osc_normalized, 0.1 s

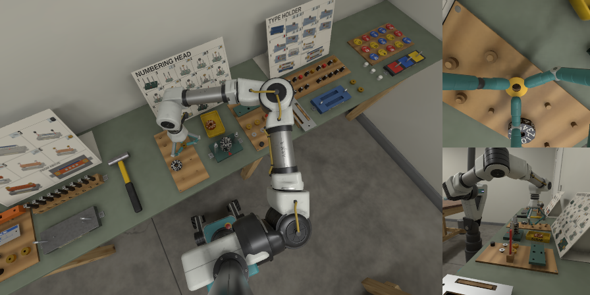R 520 25 7, 0 0 -100, -96 -30 0, 24, tips 0 -17 166, 17 10 167, -16 9 167. Camera 144 -24 868, 34 -13 -93, -35 -94 0

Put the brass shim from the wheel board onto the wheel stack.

[-0.003, -0.002, 0.084, 0.000, 0.000, 0.000, 0.90, 0.000, 0.000, 0.000, 0.000, 0.000, 0.000, 0.000, 0.000, 0.000]
